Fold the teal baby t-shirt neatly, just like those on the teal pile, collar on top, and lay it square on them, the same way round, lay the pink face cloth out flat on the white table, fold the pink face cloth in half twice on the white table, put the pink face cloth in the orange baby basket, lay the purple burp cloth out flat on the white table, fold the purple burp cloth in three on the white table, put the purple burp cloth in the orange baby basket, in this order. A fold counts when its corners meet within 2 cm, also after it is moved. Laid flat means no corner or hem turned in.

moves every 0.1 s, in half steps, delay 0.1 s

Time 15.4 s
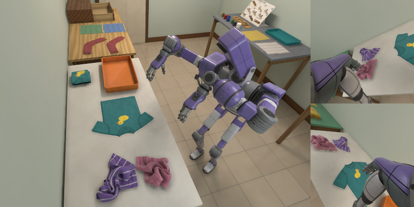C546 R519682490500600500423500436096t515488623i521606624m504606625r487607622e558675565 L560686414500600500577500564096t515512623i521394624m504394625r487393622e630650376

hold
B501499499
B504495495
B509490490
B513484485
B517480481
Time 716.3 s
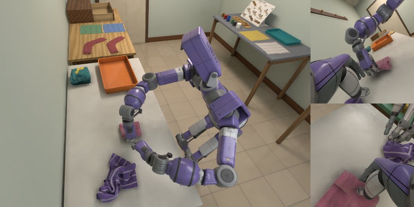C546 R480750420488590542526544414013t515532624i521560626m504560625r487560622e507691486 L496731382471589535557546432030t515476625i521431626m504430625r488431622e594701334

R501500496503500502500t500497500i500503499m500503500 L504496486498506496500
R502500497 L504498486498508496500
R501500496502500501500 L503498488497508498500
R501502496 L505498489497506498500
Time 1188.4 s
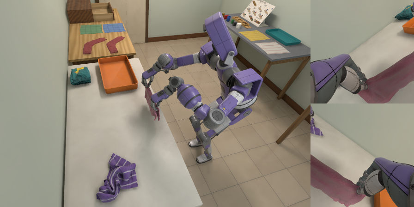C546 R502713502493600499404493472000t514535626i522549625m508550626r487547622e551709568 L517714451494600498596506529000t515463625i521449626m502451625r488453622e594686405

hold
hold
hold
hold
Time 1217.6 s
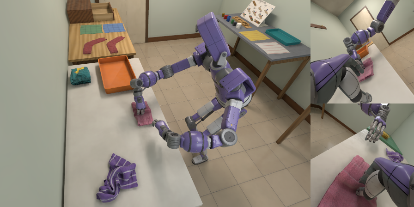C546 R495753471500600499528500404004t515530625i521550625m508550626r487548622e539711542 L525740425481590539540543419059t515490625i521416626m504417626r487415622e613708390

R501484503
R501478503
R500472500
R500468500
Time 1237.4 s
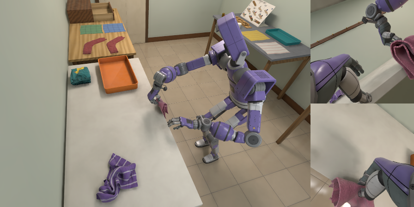C546 R521743489541590512414543474002t508530624i521546624m509550626r488547621e567707547 L548749441421562500562579500059t515490625i521416626m504417626r487415622e668733409

R477516492504502491500
R478514493503500492500
R482512495503500492500
R488508497502500494500
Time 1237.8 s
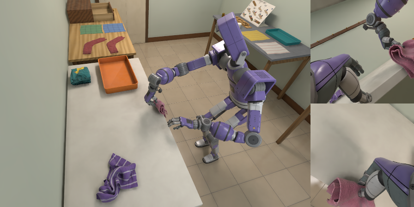C546 R517746487548587514417550475002t508530624i521545624m509550626r488546621e566702539 L548749441421562500562579500059t515490625i521416626m504417626r487415622e668733409

R492504497502500497500
R496502499
hold
hold
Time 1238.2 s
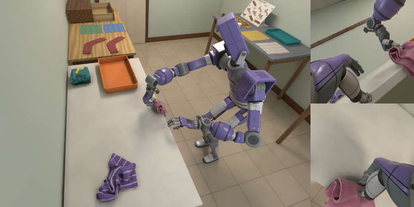C546 R515747487551585515419553476002t508530624i521545624m509550626r488546621e566699535 L548749441421562500562579500059t515490625i521416626m504417626r487415622e668733409

hold
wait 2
R498500499
hold
hold
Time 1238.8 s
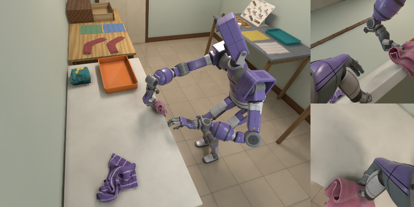C546 R515747487551585515419553476002t508530624i521545624m509550626r488546621e566698535 L548749441421562500562579500059t515490625i521416626m504417626r487415622e668733409

hold
hold
L498496503501500498500t500494500i500505500m500505500r500505500
L495494508502500497500
L490488512503502495500i500505500m500506500r500505500
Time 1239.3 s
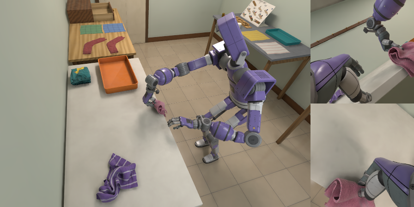C546 R515747487551585515419553476002t508530624i521545624m509550626r488546621e566698534 L548748442422562500562578501054t515488625i521419626m504419626r487418622e668733409

L486484517504502493500t500496500i500505500m500506500r500505500
L486482522508502491500t500496500i500505500m500506500r500505500
L485480526509504489500t500496500i500506500m500506500r500505500
L485482526508504488500t500496500i500506500m500506500r500505500
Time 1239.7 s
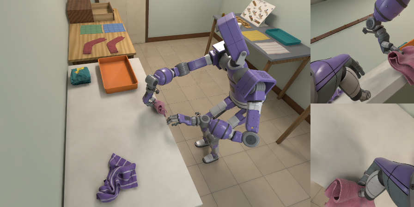C546 R514747487551585515419553476002t508530624i521545624m509550626r488546621e566698534 L545746446425566504566575503042t515483625i521425626m504426626r487424622e663731406

L484482528508504488500t500495500i500506500m500506500r500506500
L486484529508504488500t500495500i500506500m500506500r500506500
L488484530509504489500t500495500i500506500m500506500r500506500
L490486530509504489500t500495500i500506500m500506500r500506500
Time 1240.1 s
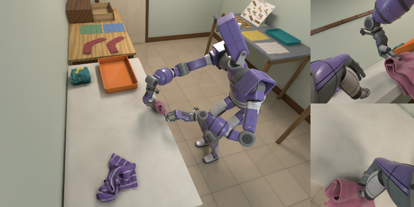C546 R514747487551585515419553476002t508530624i521545624m509550626r488546621e566698534 L542742452431572510572569505029t515477625i521432626m504434626r487431622e655728405

L492488531510504488500t500494500i500506500m500506500r500506500
L493488533513504487500t500494500i500506500m500506500r500506500
L493488533514506485500t500494500i500506500m500506500r500506500e466484497
L495490533514504485500t500494499i500506499m500506499r500506500e469484496
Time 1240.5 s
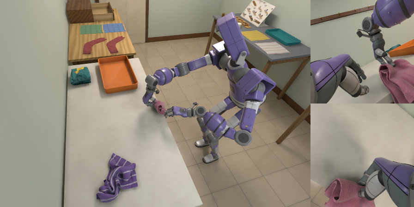C546 R515747487551585515419553476002t508530624i521545624m509550626r488546621e566698534 L541740459438576518578562509015t515471625i521440626m504441626r487438622e649726405

L495488533513504487500t500494499i500506499m500506499r500506500
L494490534512504489500t500495500i500506500m500506500r500506500
L494492534511502490500t500496500r500506500
L494496534510502492500t500496500i500504500
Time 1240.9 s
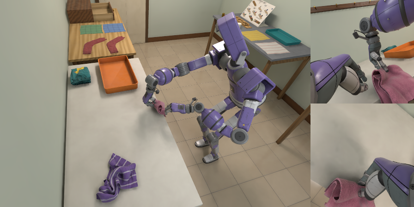C546 R515747487551585515419553476002t508530624i521545624m509550626r488546621e566698534 L540738466446580527584553511001t515464624i521447626m504448626r487446622e643724405

L494498532506502494500t500495500
L492502531t499495500
L489506531
L489512531t501491497i499506498m500502498
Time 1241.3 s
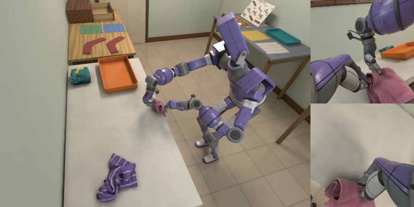C546 R515747487551585515419553476002t508530624i521545624m509550626r488546621e566698534 L538738473449580530586550513000t515460625i521449626m504450626r487449622e638726409

L489516528
L491518525t500497499i500503499m500501499
L490518522e488510518
L492516516t501497499i500503499e491506513
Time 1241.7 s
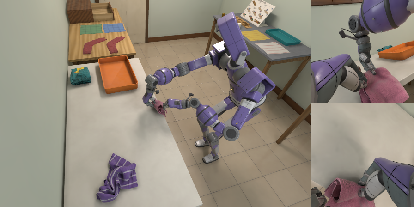C546 R515747487551585515419553476002t508530624i521545624m509550626r488546621e566698534 L536741479449580530586550513000t515459624i521449626m504450625r487449622e635729414

L492508512
hold
L501502503
hold
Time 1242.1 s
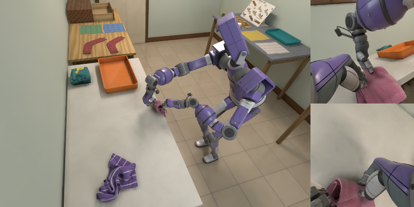C546 R514747487551585515419553476002t508530624i521545624m509550626r488546621e566698534 L535743481449580530586550513000t515459624i521449626m504450625r487449622e633730416

L500500500
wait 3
L497500501
L495500504
L491502506
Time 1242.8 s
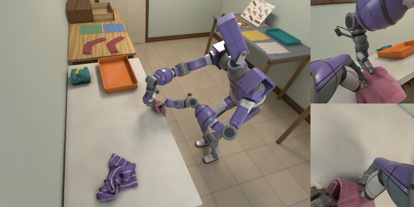C546 R515747487551585515419553476002t508530624i521545624m509550626r488546621e566698534 L535743481449580530586550513000t515459624i521449626m504450625r487449622e633730416

L488502504i499505499m500503500r500504500
L486502500t502485494i499511496m500506498
L485502497502500501500t503474487i498518492m500510496
L483502496t505468483i497521490m501510494
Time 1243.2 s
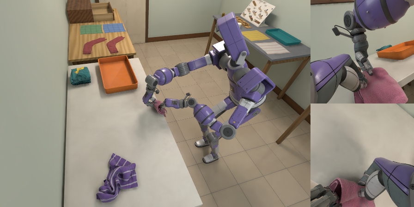C546 R514747487551585515419553476002t508530624i521545624m509550626r488546621e566698534 L532743482449580530586550513000t515458624i521451625m504453625r487452622e632730418

L483502494t505469484i497520490
L484500492m502508496
L483500489m502508496
L485502490i497520490
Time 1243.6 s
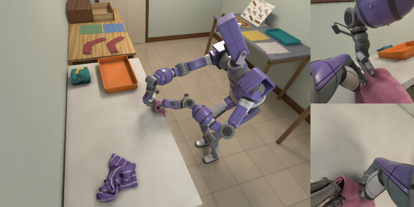C546 R514747487551585515419553476002t508530624i521545624m509550626r488546621e566698534 L529744480448580531585550513000t513454623i522451625m503454625r487453622e630730418

L485504490
L486504489m498510494
L486504489
L488504490
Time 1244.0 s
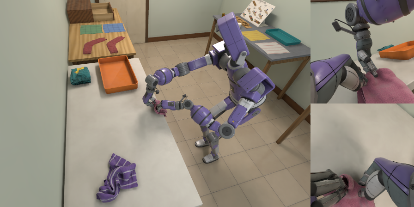C546 R514747487551585515419553476002t508530624i521545624m509550626r488546621e566698534 L526744478448580531585550513000t515455623i522450626m506454625r487453622e629729418

L489504491
L493504493
L494502494
hold
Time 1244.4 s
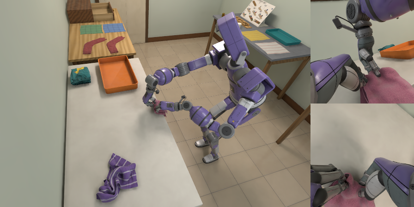C546 R514747487551585515419553476002t508530624i521545624m509550626r488546621e566698534 L524745477448580531585550513000t514454623i522450625m504454625r487453622e628728418

hold
L500502500
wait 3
L498500499
R498502499 L497500498
R496502499 L492502497
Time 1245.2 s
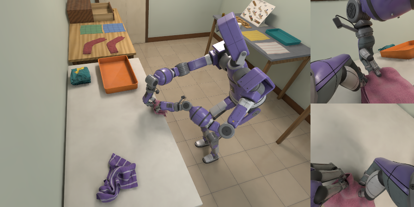C546 R515747487551585515419553476002t508530624i521545624m509550626r488546621e566698534 L523745476448580531585550513000t514454623i522450625m504454625r487453622e628728418

R496502499 L491502496498500499500
R496502499 L489502495e491490496
R496504499 L487502494
R494502498 L487504491
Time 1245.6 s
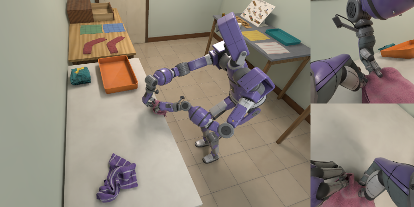C546 R514748486551585515419553476002t508530624i521545624m509550626r488546621e567697533 L522746476449580530586550513000t514454623i522450625m504454625r487453622e627727418

R494502498501500503500 L487504494
R494502498 L487504494
R494504498 L487504494
R494502498 L485504493
